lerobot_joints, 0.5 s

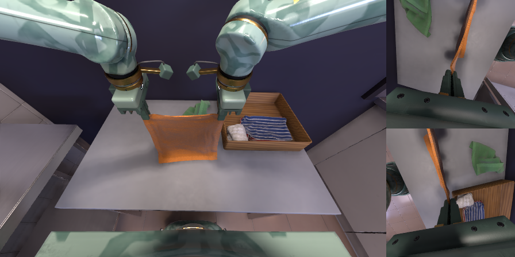R joints 136 24 -117 116 -92 80 -32, 421 -84 1059, 12 0 -99, 99 0 12, 3. L joints 136 35 -118 120 132 -83 10, 424 143 1059, 12 0 -99, -99 0 -12, 3. Torso joints 310. Base. Head 0 52. Camera 152 0 1339, 62 0 -79, 0 -100 0
{"right_j1.pos": 135.5, "right_j2.pos": 24.1, "right_j3.pos": -116.8, "right_j4.pos": 115.7, "right_j5.pos": -91.8, "right_j6.pos": 79.9, "right_j7.pos": -32.0, "right_grip.pos": 2, "left_j1.pos": 135.9, "left_j2.pos": 35.1, "left_j3.pos": -118.4, "left_j4.pos": 120.1, "left_j5.pos": 131.8, "left_j6.pos": -83.5, "left_j7.pos": 9.9, "left_grip.pos": 3, "t1.pos": 310.0, "forward.pos": 0.0, "left.pos": 0.0, "turn_left.pos": 0.0, "pan.pos": 0.0, "tilt.pos": 52.0}

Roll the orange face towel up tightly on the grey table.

{"right_j1.pos": 141.5, "right_j2.pos": 26.8, "right_j3.pos": -109.2, "right_j4.pos": 127.7, "right_j5.pos": -85.2, "right_j6.pos": 84.2, "right_j7.pos": -24.4, "right_grip.pos": 1, "left_j1.pos": 146.0, "left_j2.pos": 38.0, "left_j3.pos": -115.7, "left_j4.pos": 132.7, "left_j5.pos": 143.3, "left_j6.pos": -85.1, "left_j7.pos": 16.9, "left_grip.pos": 1, "t1.pos": 309.8, "forward.pos": 0.0, "left.pos": -0.1, "turn_left.pos": 0.0, "pan.pos": 0.1, "tilt.pos": 52.0}
